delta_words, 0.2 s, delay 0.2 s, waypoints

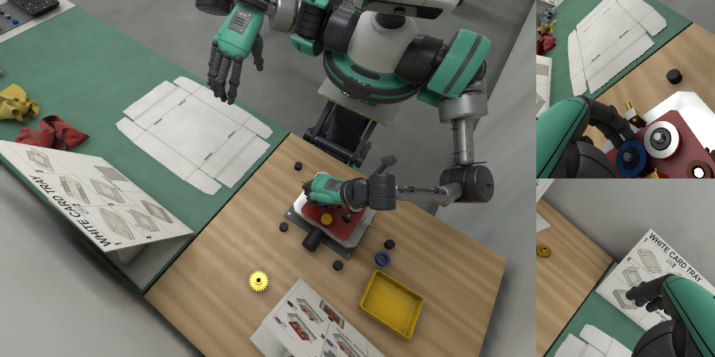R -39 407 464, 0 100 0, -54 0 -84, 96, tips 15 -12 123, 21 106 124, 4 106 125, -13 107 122, -28 104 102. L 164 671 313, 0 100 0, 80 0 -59, 39, tips 15 -20 124, 23 -74 125, 6 -73 125, -10 -40 66, -22 -39 59. Base. Camera 766, 2 87 49, 100 -3 0

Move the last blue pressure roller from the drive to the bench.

R right 0 L up 1 ccw 1 close 19t501488498i499507499m500506499r500500497l501500497 B500500500
